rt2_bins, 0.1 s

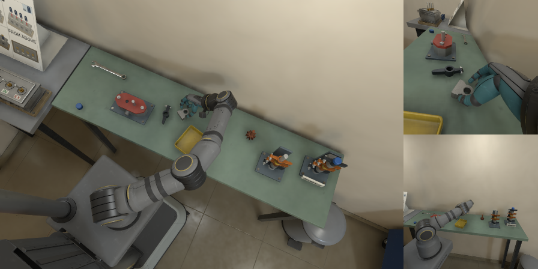R 508 46 31, -47 17 -86, 34 94 0, 23, tips 13 15 105, 12 64 105, 6 36 62. Base. Camera 138 -218 1084, 29 13 -95, 58 -81 6

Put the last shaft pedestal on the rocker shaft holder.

0 128 128 126 128 128 128 207 128 128 128 128 127 128 128 128 128 128 128 128
